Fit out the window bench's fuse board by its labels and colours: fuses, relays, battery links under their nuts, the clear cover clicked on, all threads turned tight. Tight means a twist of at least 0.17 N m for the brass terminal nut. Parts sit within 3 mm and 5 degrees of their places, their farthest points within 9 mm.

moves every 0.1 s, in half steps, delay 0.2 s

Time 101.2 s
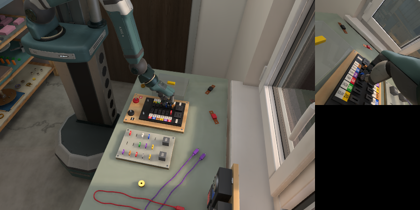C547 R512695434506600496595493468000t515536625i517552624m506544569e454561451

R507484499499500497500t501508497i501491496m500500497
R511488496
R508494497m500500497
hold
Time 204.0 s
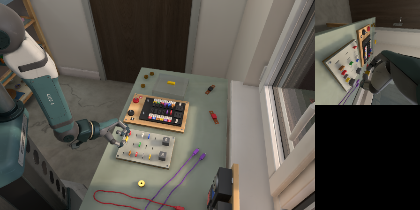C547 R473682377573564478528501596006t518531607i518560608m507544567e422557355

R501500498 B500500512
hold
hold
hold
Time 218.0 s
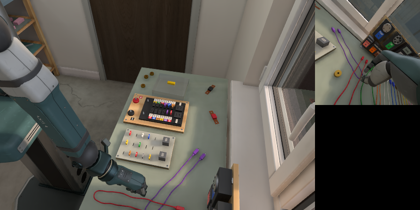C547 R485685330508600497596491472005t515532624i516561625m506544575e424551340

B443500500
B451500500
B460500500
B470500500
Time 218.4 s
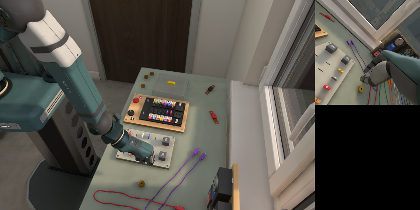C547 R491685356508600497596491472005t515532624i516561625m506544575e430551367

B481500500
B492500500
hold
hold
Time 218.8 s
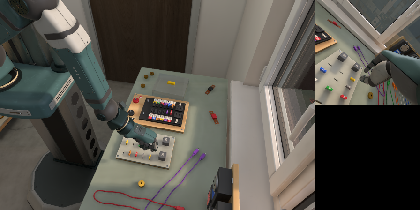C547 R493685367508600497596491472005t515532624i516561625m506544575e433551380

R500508500 B499500500
R501520503
R501538503
R501552503
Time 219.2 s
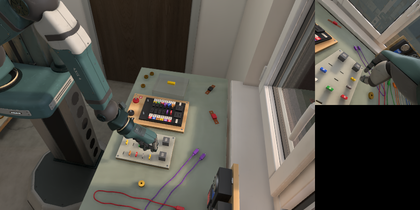C547 R493686367508600497596491472005t515532624i516561625m506544575e434552380

R500556504500498500500
R500548504
R499534502
R500520500
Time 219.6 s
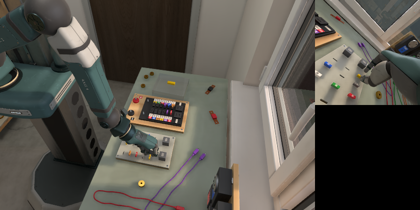C547 R493697368508600497596491473005t515532624i516561625m506544575e439560379

hold
hold
R500500500
hold
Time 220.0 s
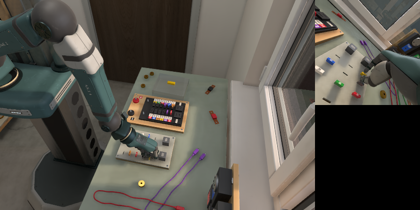C547 R493700368508600497596491473005t515532624i516561625m506544575e441565379

Rt500504500i500496500
hold
R500500500t500504500i500496500
Rt500504500i500496500
Ri501496500
Rt500503500i501495500
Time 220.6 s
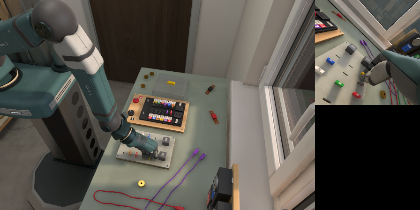C547 R493701368508600497596491473000t515536624i516557625m506544575e441565379

Rt500501500i500499500
Rt500504498i500495498m500500498
Rt501509497i501492496m500500497
Ri502491497m500500497
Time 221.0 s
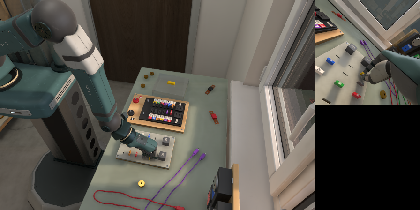C547 R494701368508600497596491473000t515537625i516555626m506543575e441565379

Rt501509497m500500497
Rm500500497
Rm500500497
Ri501491496m500500497
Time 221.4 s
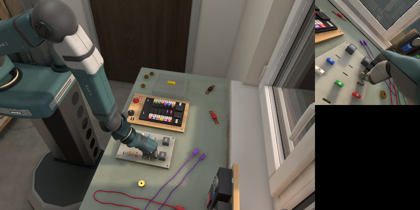C547 R493701368508600497596491473000t515539624i517554625m506544571e441565379

hold
Rm500500497
hold
Ri501492497m500500497
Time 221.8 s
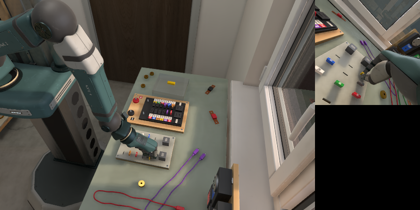C547 R493701368508600497596491473000t515539624i517554625m506544568e441565379

hold
Rm500501498
R500494500
R501486498
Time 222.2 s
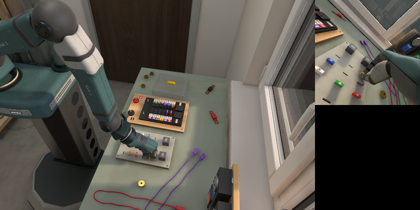C547 R493701368508600497596491473000t515539624i516554625m506544565e441565379

R501474498
R501464498
R501458487500504500500
R502460477500506500500
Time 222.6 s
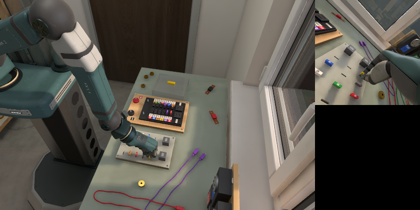C547 R494698368508600497596491473000t515539624i516554625m506545564e440562379

R500472474500506500500
R501486478
R499496487
hold
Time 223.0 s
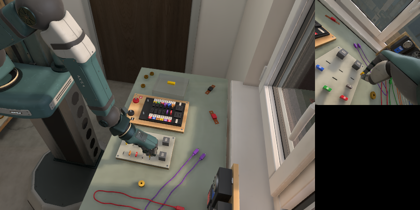C547 R494690364509600497595491470000t515539624i516554625m506545564e436556378

hold
hold
B497500500
B489500500
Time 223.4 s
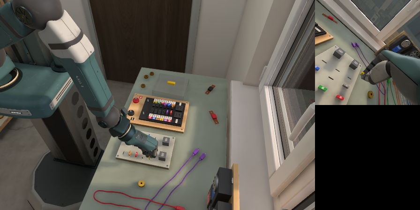C547 R494689362508600497595491470000t515539624i516554625m506545564e435556378

B476500500
R501498503500500500500 B462500500
B451500499
B444500499
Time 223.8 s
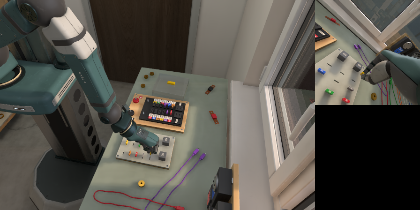C547 R495690369508600497595491469000t515539624i516554625m506545564e436556382

B439500499
B436500499
B437500499
B441500499
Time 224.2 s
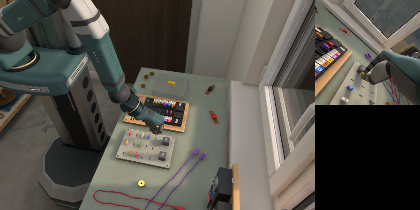C547 R501689393508600497595491469000t515539624i516554625m506545564e441556405

B448500499
B457500500
B468500500
B481500500
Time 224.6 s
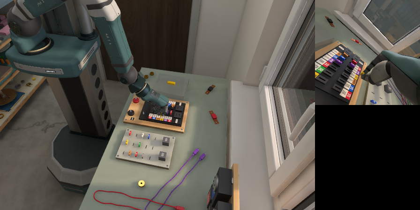C547 R506689416508600497595491469000t515539624i516554625m506545564e447556429

hold
hold
hold
hold
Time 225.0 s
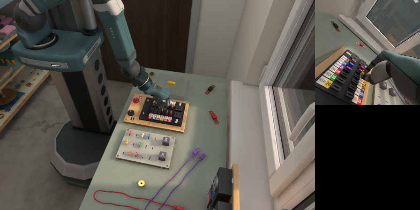C547 R507689423508600497595491469000t515539624i516554625m506545564e449556439

hold
hold
R501508503499498497500
R503514508t502509497m500500499
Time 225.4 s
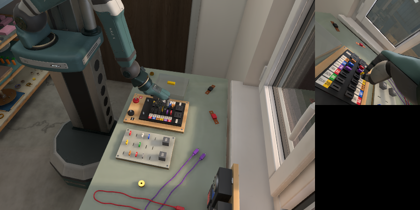C547 R507689423508600497595491469000t515539624i516554625m506545564e449556438

R503518508499498497500
R504514506499498497500
R503508503498498499500
hold
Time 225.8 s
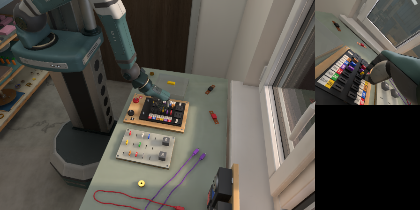C547 R508692424510599496595489470000t516539624i516554625m506545563e450558438

R500500500
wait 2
R497502501
R496504500
R497506501
R498506499
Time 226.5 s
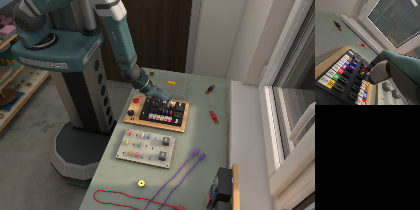C547 R508693424510599496595489471000t516539624i516554625m506545563e451559439

hold
hold
hold
R497506501t502514495i502486495
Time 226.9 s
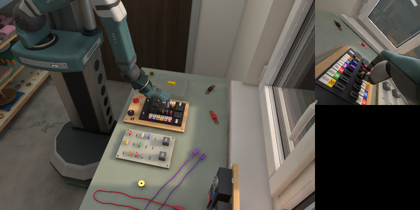C547 R508694424510599495595489471000t516539624i516554625m506545563e451560438

R497510503t503521491i504480491
Rt503521491i504479490
hold
hold
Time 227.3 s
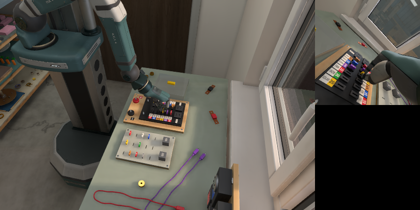C547 R508694424511599495595488471000t516540623i516554625m506545563e451560438

R496510500t504530485i506470483
R494512499t505533482i507467480
R493514501
R493516501i507466479
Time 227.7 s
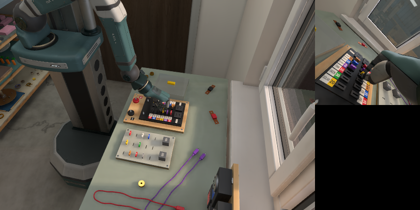C547 R508694424511599495595488471000t516540623i517554625m506545563e451560438

R493518501
R493518501
R492520503
R490520502
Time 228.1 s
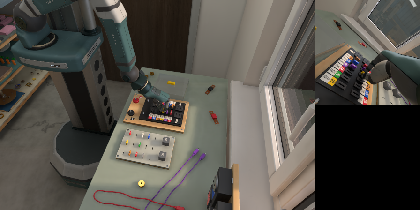C547 R507695424511599495595488471000t516541623i517554625m506545563e452561438

hold
hold
hold
R496508500t504529485i507467481
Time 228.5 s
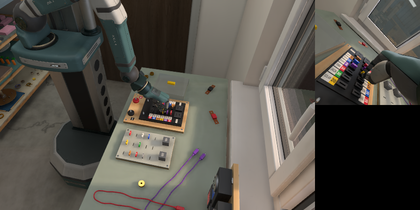C547 R507696424512599495595487471000t515542623i517554625m506545563e452562438

R500502500t503522490i505474487m500500499
Rt502516494i504481492
Rt501511496i502487495
R498502499t501508497i502490496
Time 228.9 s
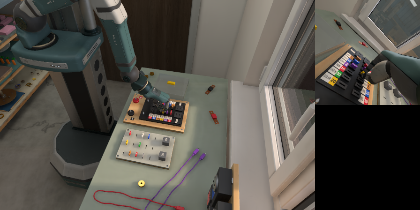C547 R507695424511599495595488471000t515541623i516554625m506545563e452561438

R500502500t501506498i502492497
R501500498t500504499i501494498
R501496498t500504499i500495498m500500501
R500494500t500503499i500496499m500500502
R500492500t500503499i500497499m500499503
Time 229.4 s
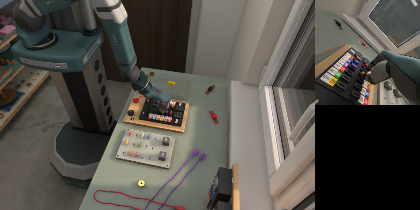C547 R508695424510599495595489471000t515539624i517554625m506545562e452561438

Rm500499504
Rt500503499i500497499
Ri500498499m500500503
hold
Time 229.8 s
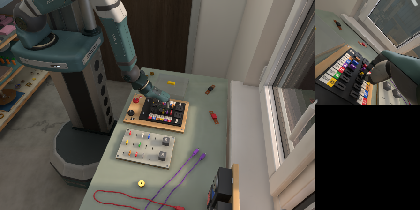C547 R508694424510599496595489471000t515538624i516555625m506544565e451560438

R500498500t500502500i500499500
R500490500t500501500m500500499
R497482501t500499500i500501500
R497476501504502502500t500496500i500504500
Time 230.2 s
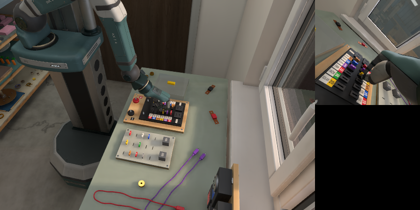C547 R508694424510599496595489471000t515538624i516555625m506544568e451560438

R500478500505504504500t500494500i499507500m500500502
R500486500m500499505
Rm500500505
Rm500499503
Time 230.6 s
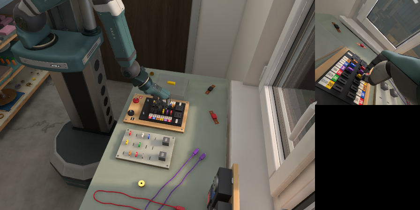C547 R508689424509600497595491469002t515535624i516559625m507544568e449556439

Rm500500502
Rm500500502 B501500500
B509500500
B522500500
B537500500
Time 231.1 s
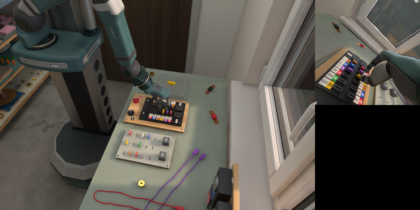C547 R507689424508600497595491469004t515533624i515561625m507543573e449555439

B549500499
B556500499
B556500500
B550500500
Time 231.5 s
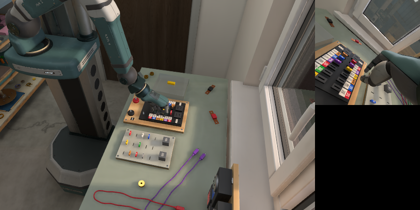C547 R504689410508600497595491469004t515533624i515561625m507543574e446555425

B541500500
B527500500
B512500500
hold
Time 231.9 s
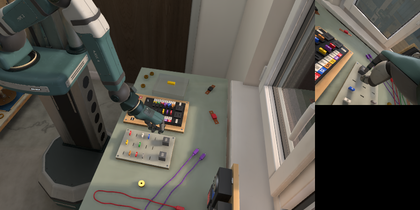C547 R500689389508600498595491469004t515533624i515561625m507543574e441555404

hold
hold
hold
hold
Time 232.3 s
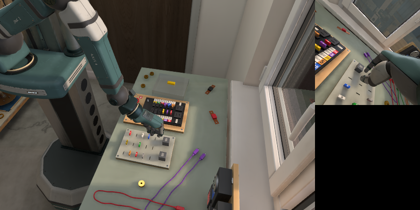C547 R499689386508600497595491469004t515533624i515561625m507543574e440555401

hold
R485502504
R468504512
R441508524500498500500
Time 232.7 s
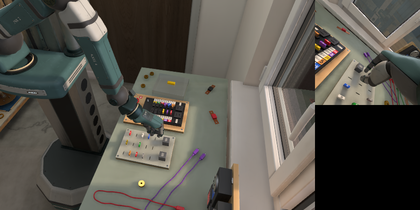C547 R499689386508600497595491469004t515533624i515561625m507543574e440555401

R420512533
R407514538500498500500
R407516538500498500500
R428530530
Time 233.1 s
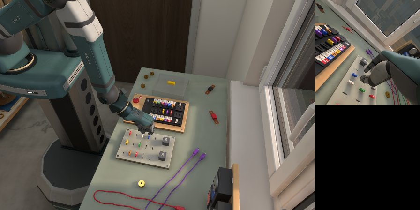C547 R487691391509600497595491470004t515533624i515561625m507543574e440554402

R457542518
R481540509
R494528504
R499514502
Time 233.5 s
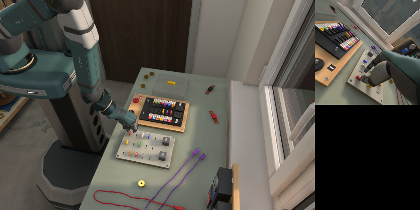C547 R472698397509600498595491471004t515533624i515561625m507543574e444561402

R500504500
hold
hold
Rt500504500i501495500
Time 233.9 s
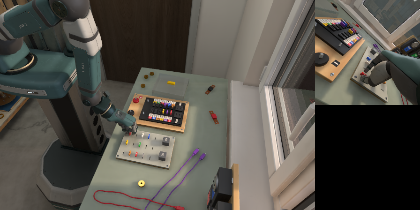C547 R471701397509600498595491471004t515533624i515561625m507543574e445563401

hold
Ri501495500
Rt500503500i500495500
Rt500503500i500495500
Ri501495500
